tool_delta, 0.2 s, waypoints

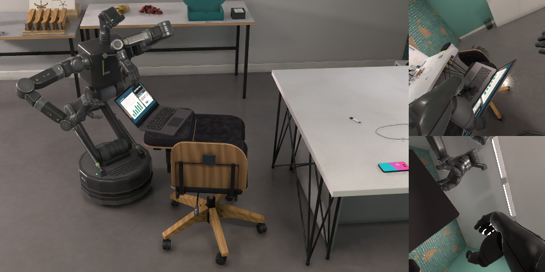R -556 1261 2290, 93 -2 -36, 11 -94 33, 52, tips 15 14 124, 21 80 126, 4 80 125, -12 81 122, -27 83 110. L -431 1201 2508, -2 100 2, -73 -3 68, 60, tips 15 -9 124, 21 -84 126, 4 -85 125, -12 -85 122, -28 -87 109. Base. Camera 2197, 0 53 85, 100 -1 0

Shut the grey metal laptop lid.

R540470493504512534500t500499500i500501500m500500500r500500500l500500500 L500501504500500500501t500500500i500500500m500500500r500500500l500500500 B500500500
